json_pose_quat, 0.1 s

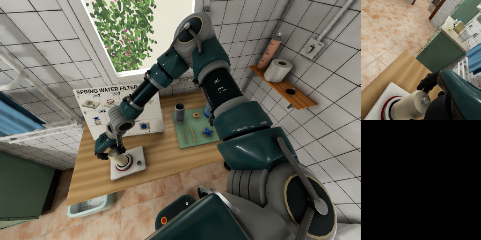R 439 108 140, 0 0 -100, 21 98 0, 56, tips 15 11 124, 24 82 126, 6 82 126, -10 40 66, -22 39 60. Base. Head -31 53. Camera 118 -39 657, 51 -31 -80, -51 -86 0
{"arm": {"position": [0.439, 0.108, 0.140], "rotation": [0.001, -0.107, -0.994, 0.000], "gripper": 0.056, "thumb": [0.015, 0.011, 0.124], "index": [0.024, 0.082, 0.126], "middle": [0.006, 0.082, 0.126], "ring": [-0.010, 0.040, 0.066], "little": [-0.022, 0.039, 0.060]}, "base": [0.000, 0.000, 0.000], "head": [-0.540, 0.925]}

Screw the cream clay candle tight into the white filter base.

{"arm": {"position": [0.439, 0.109, 0.140], "rotation": [-0.001, -0.017, -1.000, 0.000], "thumb": [0.015, 0.010, 0.124], "ring": [-0.010, 0.040, 0.065], "little": [-0.021, 0.039, 0.060]}}
